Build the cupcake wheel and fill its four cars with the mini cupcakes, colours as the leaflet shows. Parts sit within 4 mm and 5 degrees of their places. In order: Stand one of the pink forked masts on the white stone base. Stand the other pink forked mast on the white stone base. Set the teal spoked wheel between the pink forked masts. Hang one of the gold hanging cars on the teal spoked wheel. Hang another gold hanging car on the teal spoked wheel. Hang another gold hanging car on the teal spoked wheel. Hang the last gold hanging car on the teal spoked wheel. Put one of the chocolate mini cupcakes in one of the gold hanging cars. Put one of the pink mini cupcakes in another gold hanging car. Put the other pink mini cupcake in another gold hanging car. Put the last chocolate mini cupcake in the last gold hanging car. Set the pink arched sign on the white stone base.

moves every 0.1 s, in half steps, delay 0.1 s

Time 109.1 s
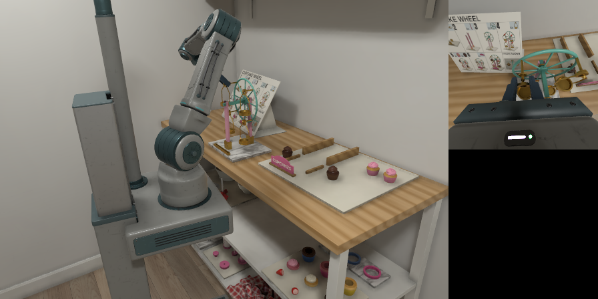C523 R499582614562571533548499412025e498519516

R517500508
R510504506
R503506503
R499508502
R497506503
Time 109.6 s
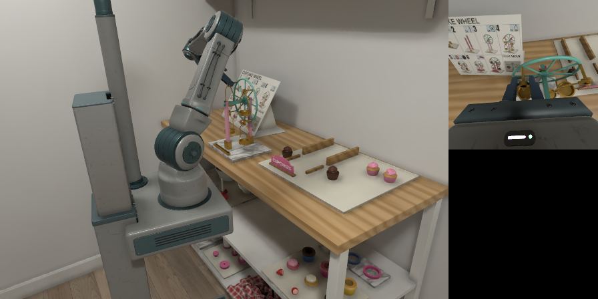C523 R503583616562571533548499412025e499520517

R497506505
hold
R499502502
R498500501
hold
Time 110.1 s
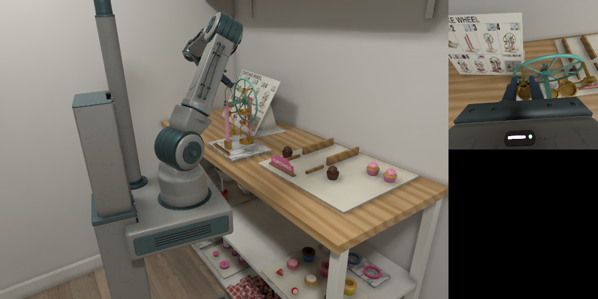C523 R502584617562571533548499412025e499521518

hold
hold
hold
hold
hold
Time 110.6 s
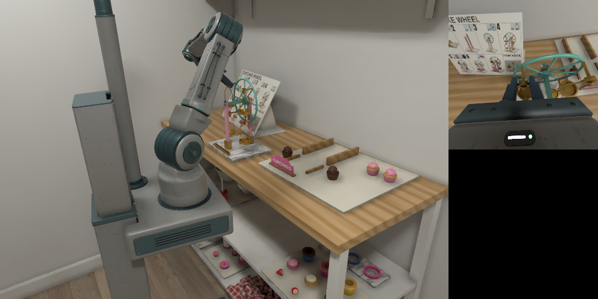C523 R502584617562571533548499412025e499521519

R500500500500500500511
hold
hold
hold
R497496497
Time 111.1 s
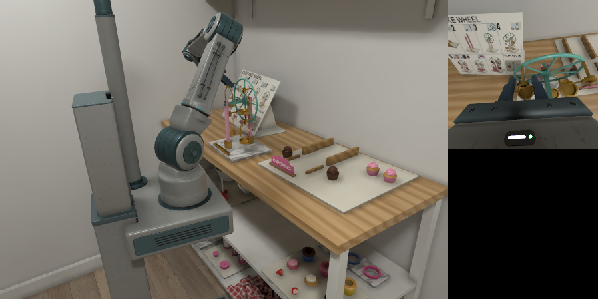C523 R502584617562571533548499412036e499521519

R490488492
R480476487
R472462480e488484485
R480456472502502499500e488480476
R506456466501506498500
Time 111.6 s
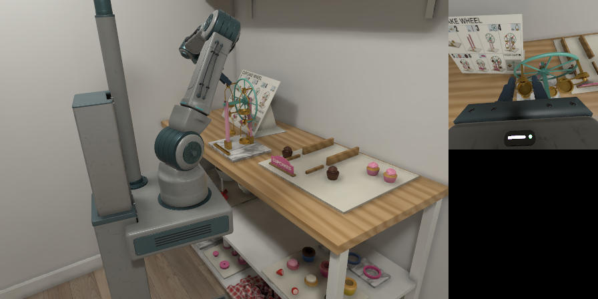C523 R499581615562571534548499412036e497519516

R542458462499508498522
R578462467499512498500
R608468470501514498500
R621474466501516496500e522490459
R622484452501516496500e523490455
